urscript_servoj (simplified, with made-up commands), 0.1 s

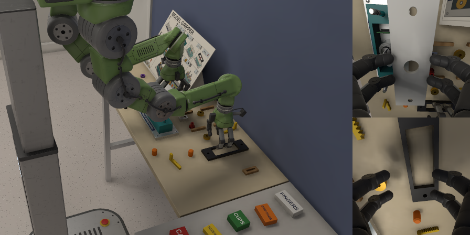R joints -10 8 33 50 145 110 -108, 536 -113 42, -1 0 -100, -12 -99 0, 61, tips 18 -38 139, 18 38 139, -18 38 139, -18 -38 140. L joints -12 -11 32 90 123 144 -45, 436 121 118, 0 0 -100, 100 0 0, 49, tips 18 33 134, 18 -32 133, -18 -32 133, -18 32 133. Torso joints 816. Base. Camera -191 -1096 1050, 38 70 -60, 90 -43 8
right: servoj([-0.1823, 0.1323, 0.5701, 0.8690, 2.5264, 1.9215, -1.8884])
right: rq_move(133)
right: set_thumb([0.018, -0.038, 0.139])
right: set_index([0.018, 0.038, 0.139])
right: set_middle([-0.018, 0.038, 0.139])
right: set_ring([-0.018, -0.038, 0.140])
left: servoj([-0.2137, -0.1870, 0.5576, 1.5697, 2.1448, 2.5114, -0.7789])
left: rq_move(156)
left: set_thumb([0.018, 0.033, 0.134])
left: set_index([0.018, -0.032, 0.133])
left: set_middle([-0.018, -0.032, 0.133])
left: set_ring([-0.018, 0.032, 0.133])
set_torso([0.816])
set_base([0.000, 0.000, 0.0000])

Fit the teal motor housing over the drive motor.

right: servoj([-0.1343, 0.2102, 0.5249, 0.7987, 2.5555, 1.8589, -2.0018])
right: rq_move(132)
right: set_thumb([0.018, -0.039, 0.139])
right: set_index([0.018, 0.039, 0.140])
right: set_middle([-0.018, 0.039, 0.139])
left: servoj([-0.2116, -0.1911, 0.5600, 1.5733, 2.1462, 2.5155, -0.7792])
left: rq_move(186)
left: set_thumb([0.018, 0.024, 0.130])
left: set_index([0.018, -0.018, 0.128])
left: set_middle([-0.018, -0.018, 0.128])
left: set_ring([-0.018, 0.019, 0.128])
set_base([0.000, 0.000, -0.0002])
